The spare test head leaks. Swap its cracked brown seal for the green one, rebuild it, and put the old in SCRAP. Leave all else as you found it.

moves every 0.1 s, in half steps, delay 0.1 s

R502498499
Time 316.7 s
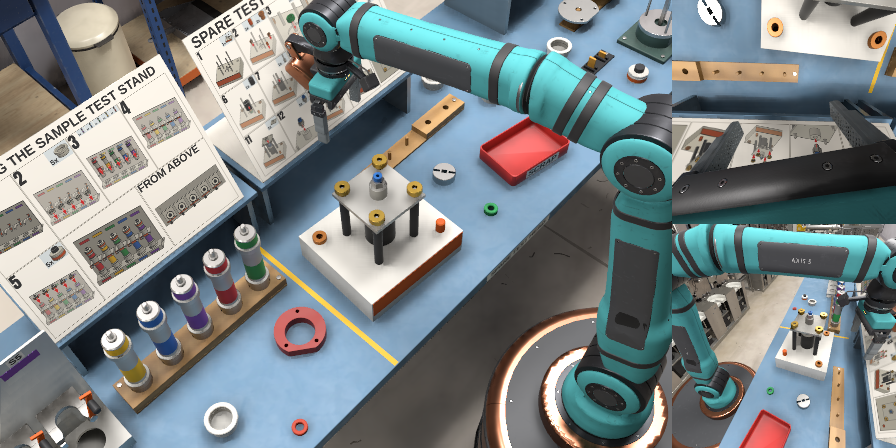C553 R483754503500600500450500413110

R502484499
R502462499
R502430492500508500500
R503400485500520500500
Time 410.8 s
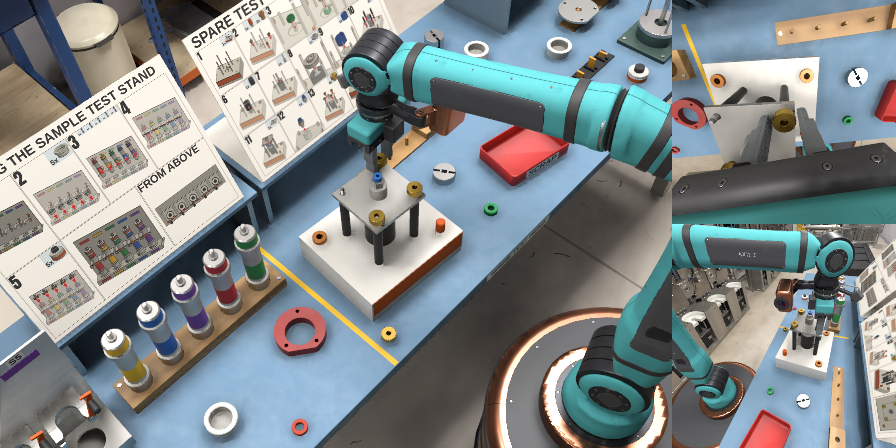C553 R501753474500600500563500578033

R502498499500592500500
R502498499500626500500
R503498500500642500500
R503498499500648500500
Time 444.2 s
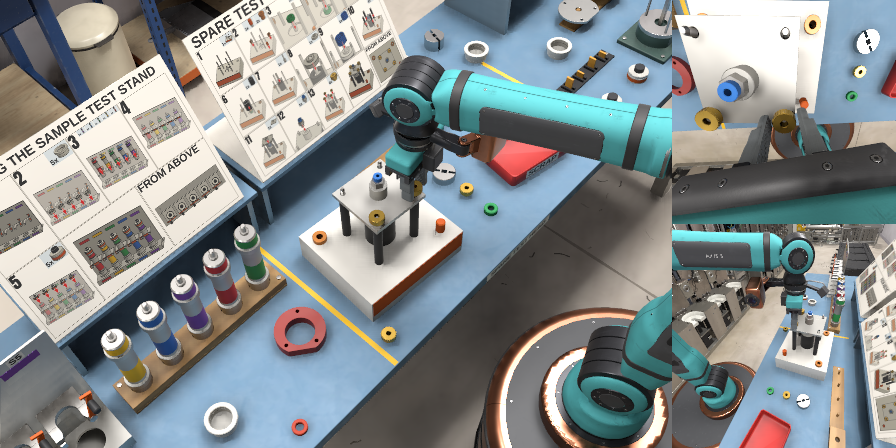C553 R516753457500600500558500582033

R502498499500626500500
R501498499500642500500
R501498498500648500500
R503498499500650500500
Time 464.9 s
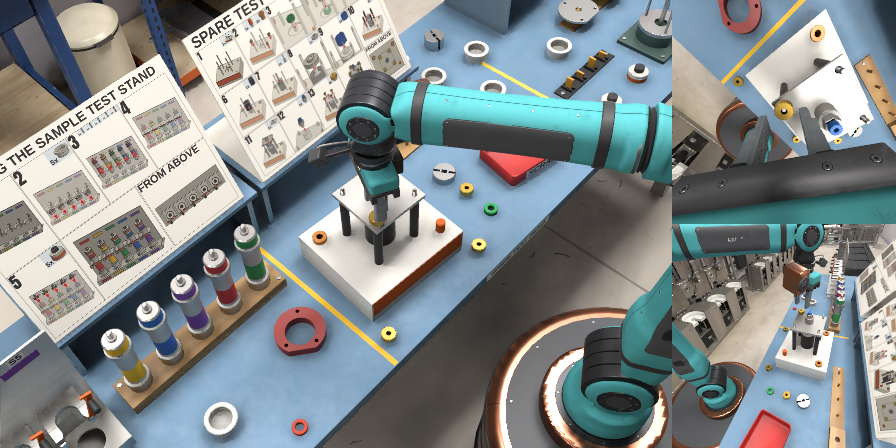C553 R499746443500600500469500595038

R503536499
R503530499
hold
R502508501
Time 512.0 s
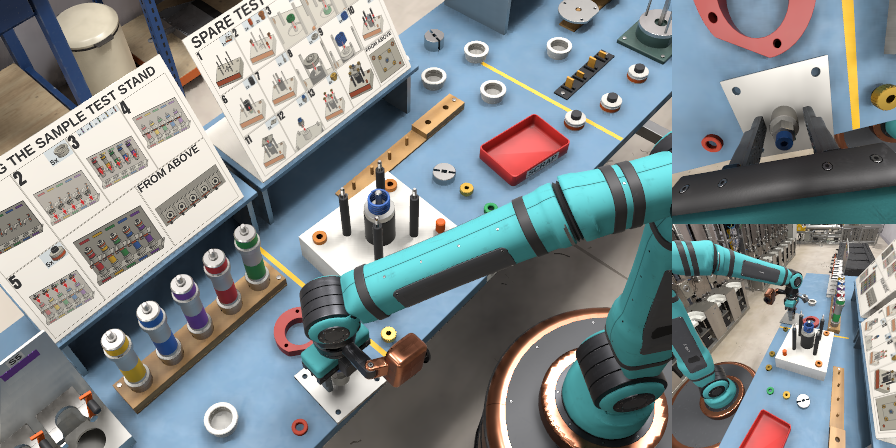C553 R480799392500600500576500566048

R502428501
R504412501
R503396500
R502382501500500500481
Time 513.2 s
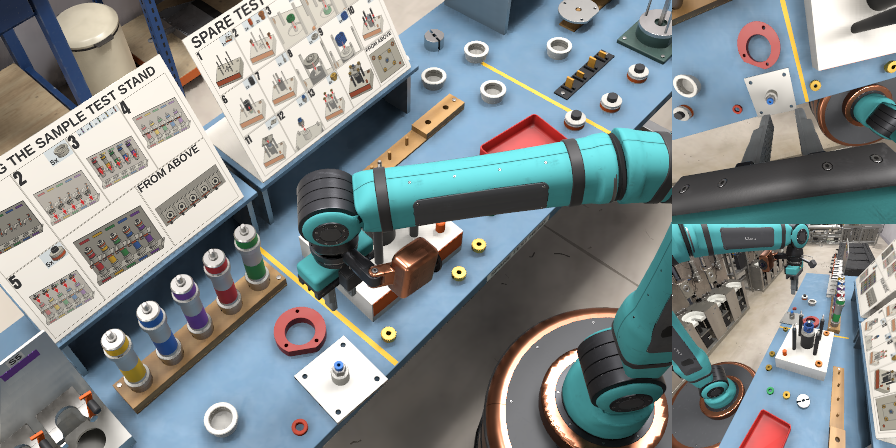C553 R485751405500600500575500566029

R544486639
R544498642
R544502641
R545504643
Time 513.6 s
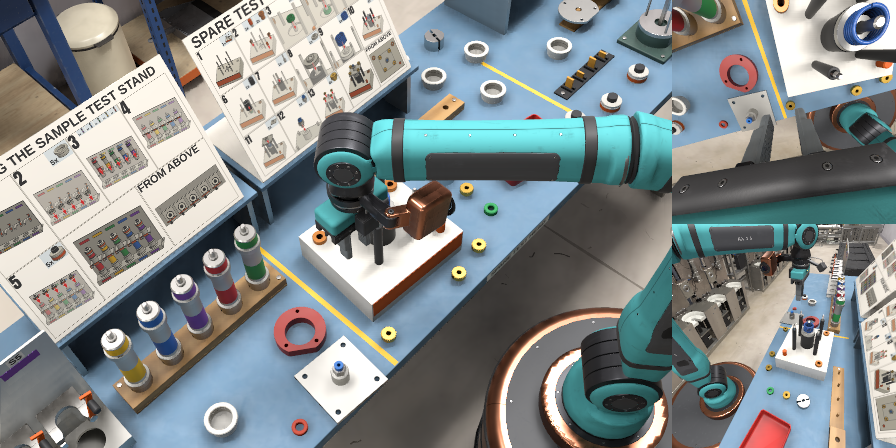C553 R491748427500600499575501566029

R545504640
R543504636
R537504616
R529504589
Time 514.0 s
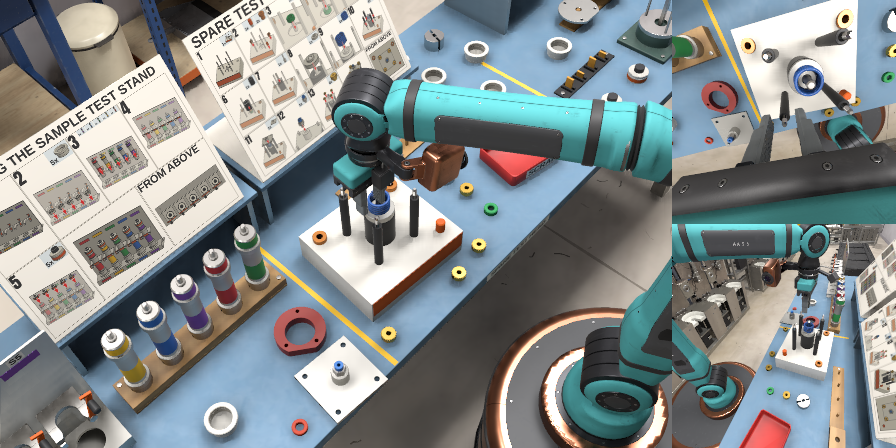C553 R498749449500600499575501566029

R518504554
R510502528
hold
hold
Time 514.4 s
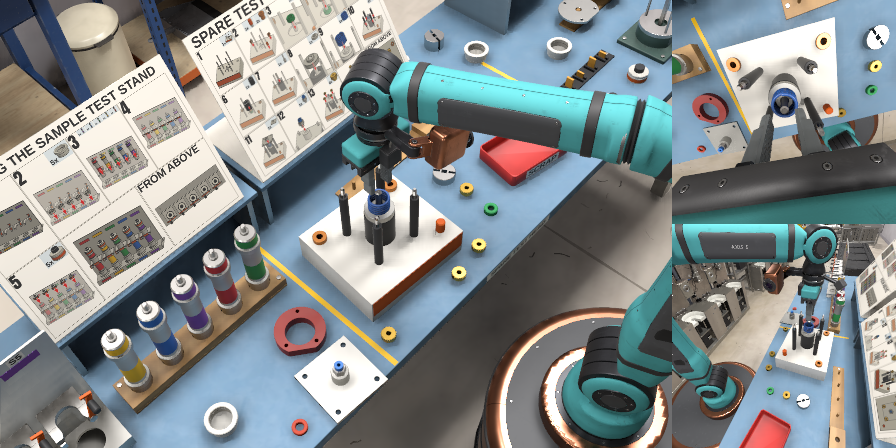C553 R500750458500600500575500566029

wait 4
R501498498
hold
hold
R501516498
R501532498
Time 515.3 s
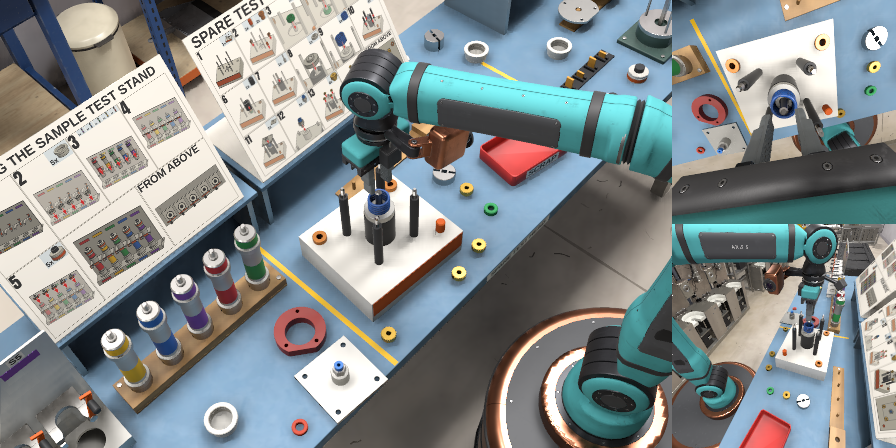C553 R500750459500600500576500566029

R501544498
R501540498
R503526500
hold
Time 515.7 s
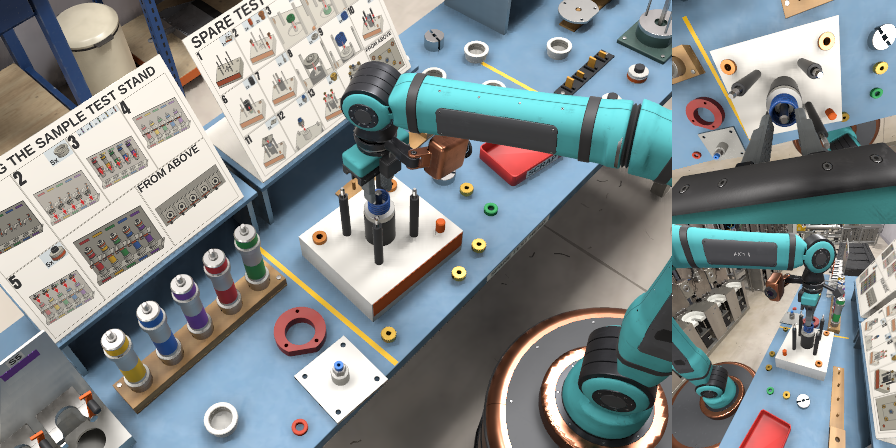C553 R500756458500600500576500566029

R503502500
R501500498500500500471
hold
R501498498
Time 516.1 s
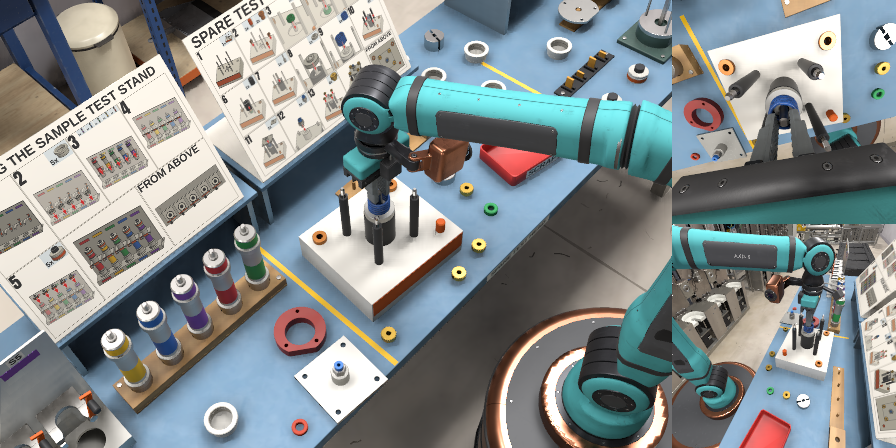C553 R500757459500600500576500566011

hold
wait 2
R501478498
R501458498
R503434500
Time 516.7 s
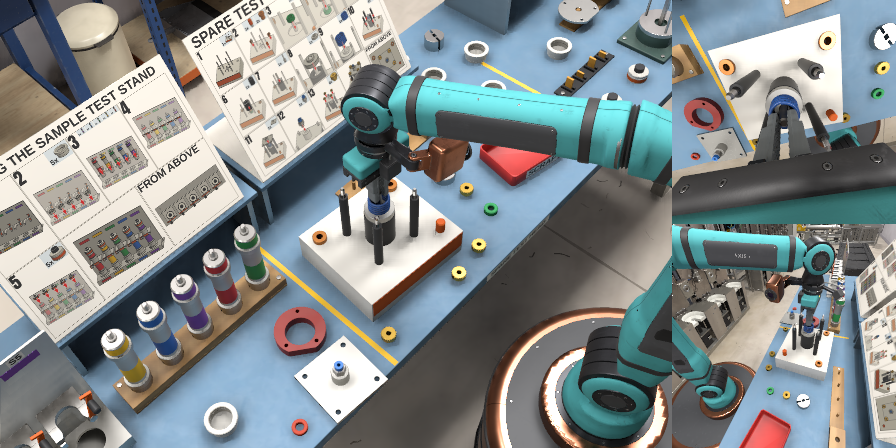C553 R500756458500600500576500566011

R503416500
R503396503
R505380510
R513376528500504500500
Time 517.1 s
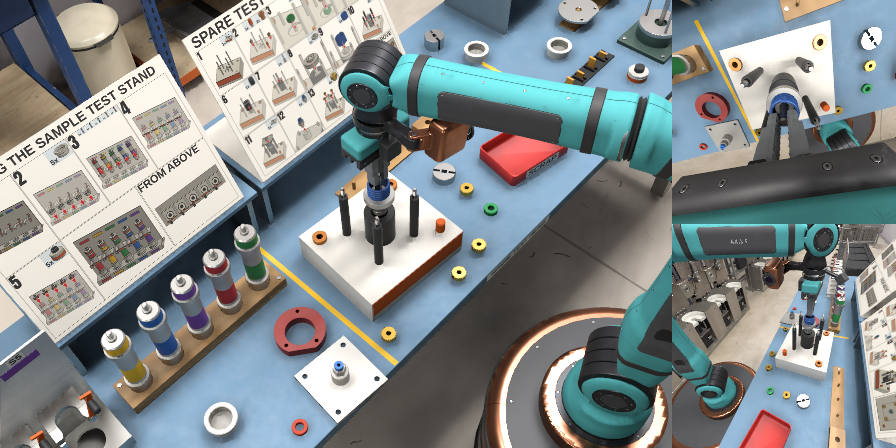C553 R500743459500600500575500566011

R523386550500510500500
R537422579501516501500
R547462604501520501500
R552506615502520501500
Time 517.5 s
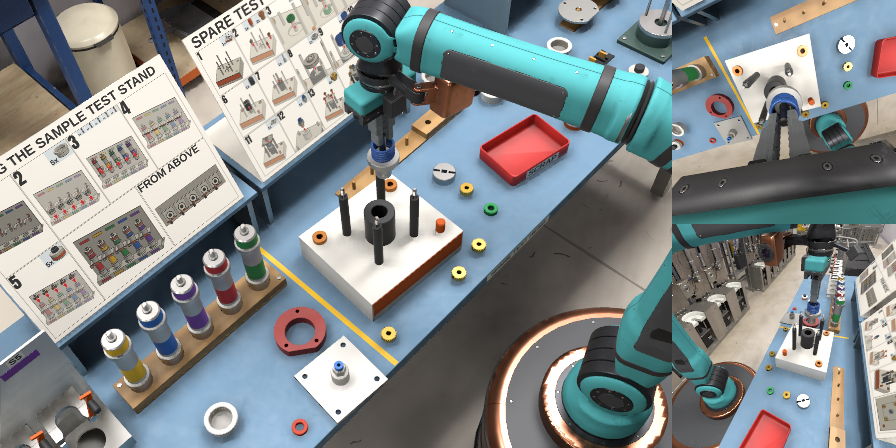C553 R504727467500600500579500561011

R552536619500520500500
R550562612500520500500
R547580605501520498500
R540596591503518499500
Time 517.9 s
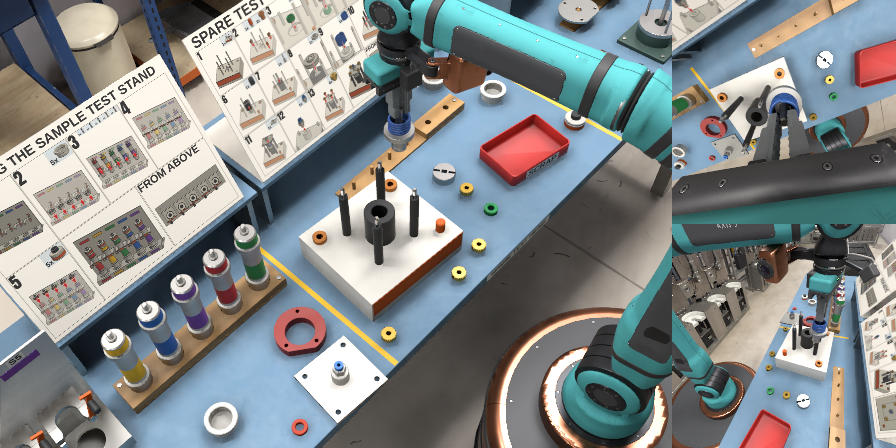C553 R512733486499600499585501552011

R535610576501514498500
R527622557500510500500
R521630538500508500500
R514634521
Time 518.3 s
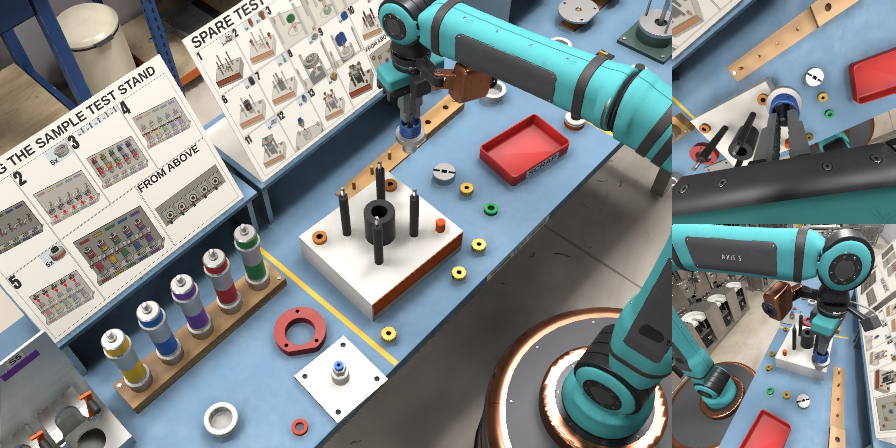C553 R517751498500600500589501545011

R509632509
R504612502
R503586499
R501550498
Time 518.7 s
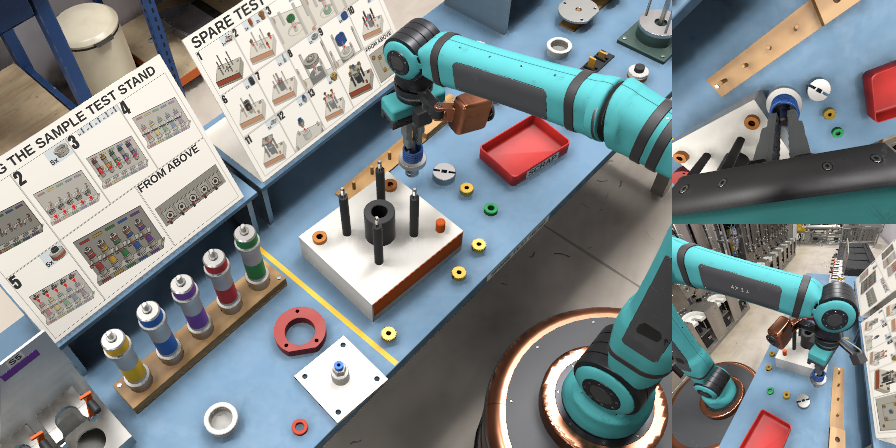C553 R518771500499600500590501544011

hold
hold
hold
hold
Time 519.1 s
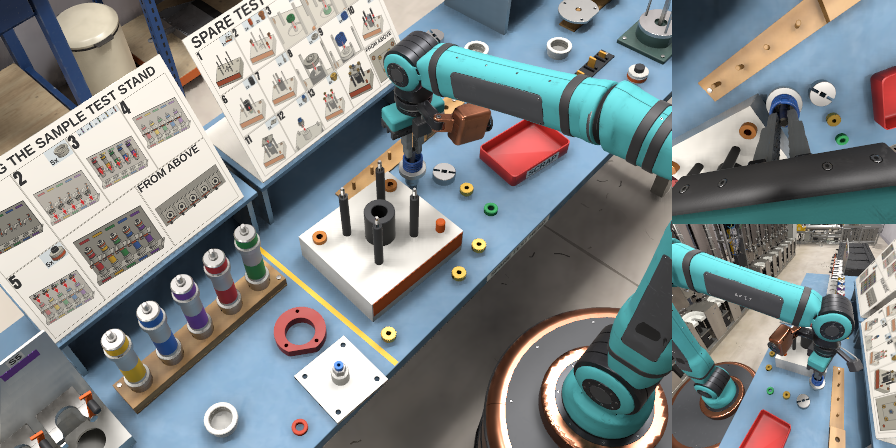C553 R518776500500600500590500544011

R501502498
R501510498
R501516498
R503518499
R503512499
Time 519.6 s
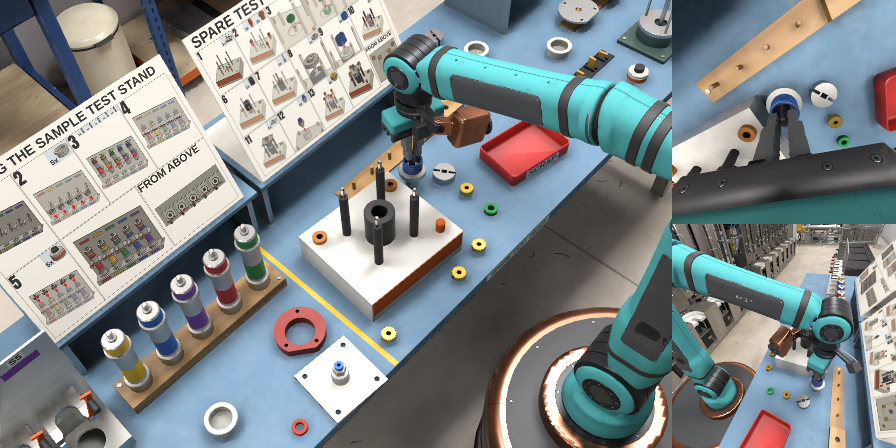C553 R518779500500600500590500544011

hold
hold
hold
R501500498501500498517
hold
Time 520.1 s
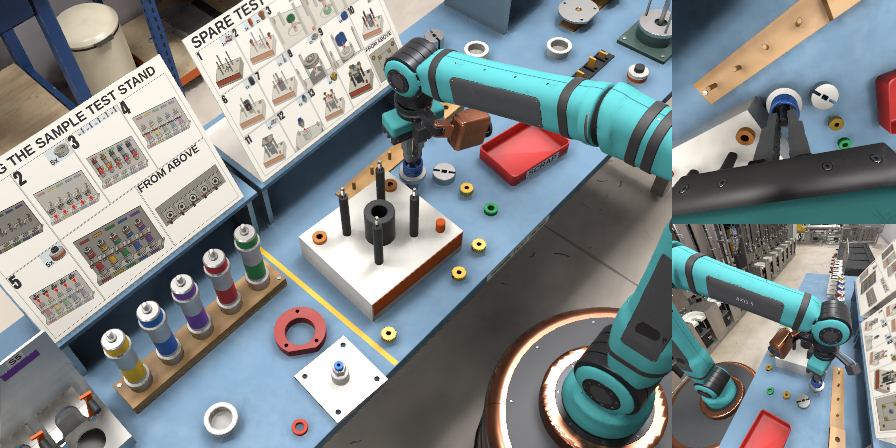C553 R518780500500600500590500544011

hold
hold
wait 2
R501474498
R501448498
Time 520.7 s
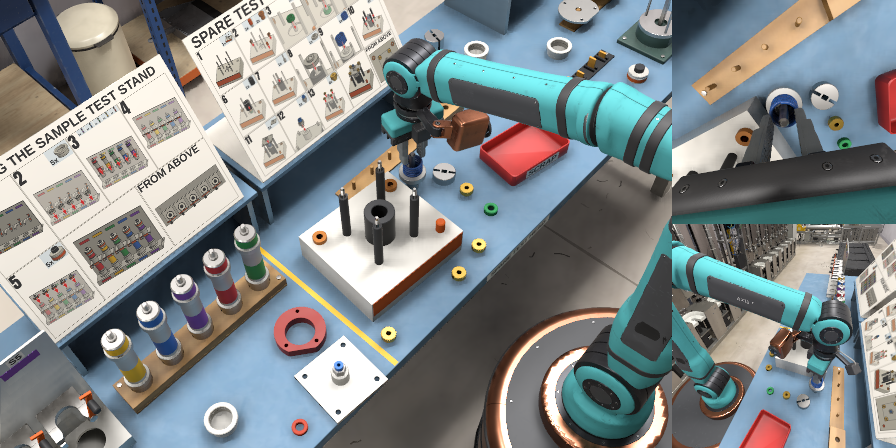C553 R518780500500600500590500544028

R502410496
R499382493500498500540
R493368479500496500540
R483368458500492500540
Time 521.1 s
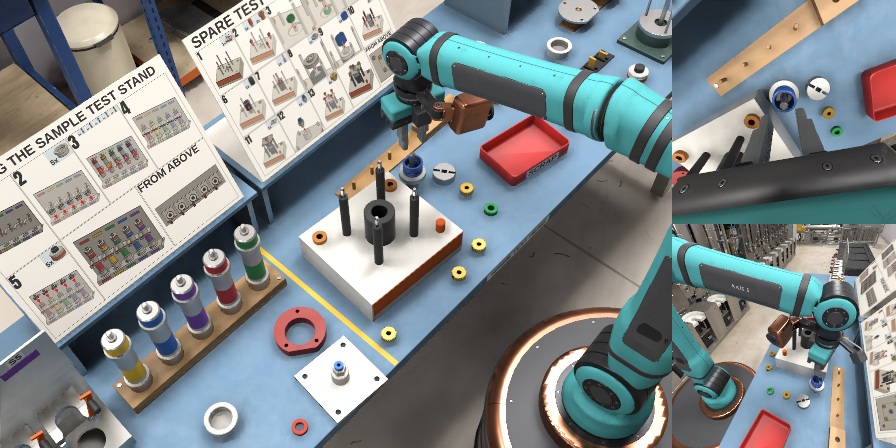C553 R518766500500600500590500544041

R472390427500488500520
R460416398499482502500
R452452377499478502500
R446478367499476502500
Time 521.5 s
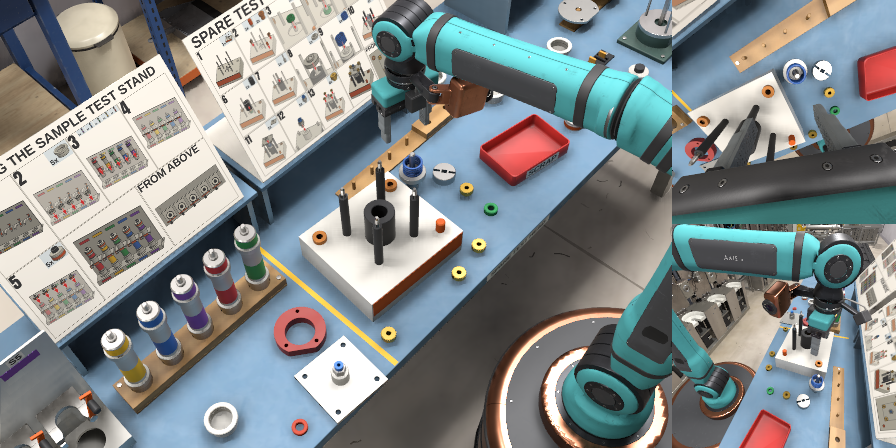C553 R513749488500600500586500551072

R443500364500476500500
R445508366500476500500
R455510385499480502500
R465508411499484502500
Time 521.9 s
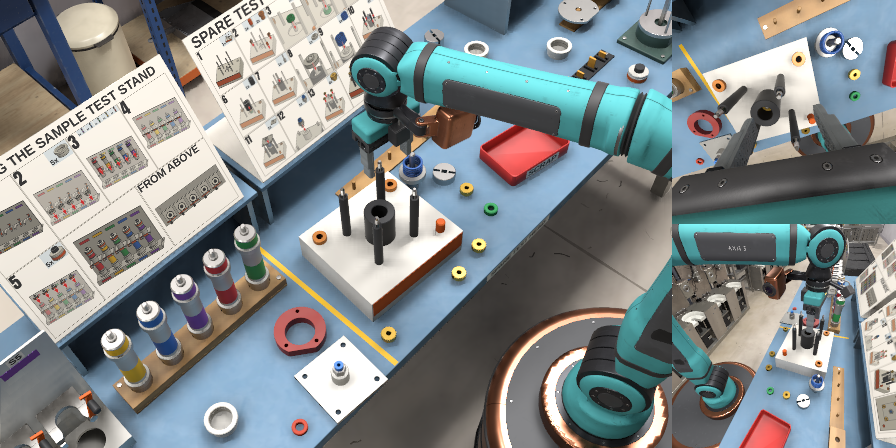C553 R504749467501600501579499561072

R481506446
hold
R497500490497498500500
hold
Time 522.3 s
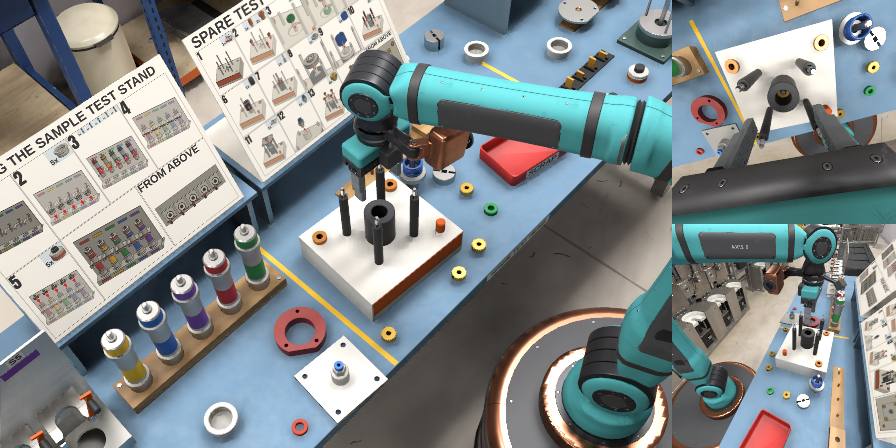C553 R500750459500600501576499565072

R501498498
hold
R501510498
R501528499
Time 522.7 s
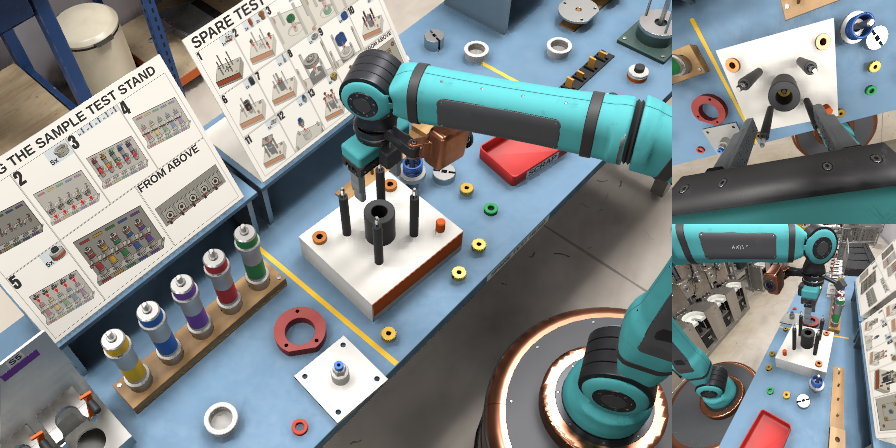C553 R500750458500600500575500566072

R501554499
R503578500
R503592500
R503594500
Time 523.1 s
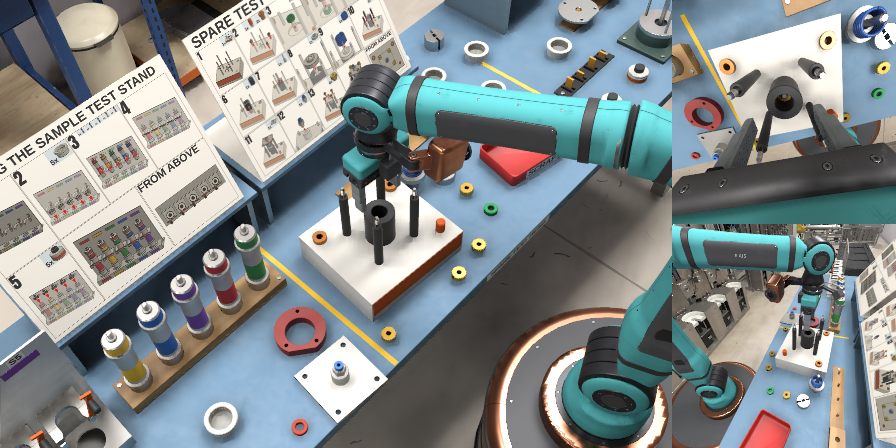C553 R500759458500600500575500566072

R501580499
R501562499
R503540500
R503520500
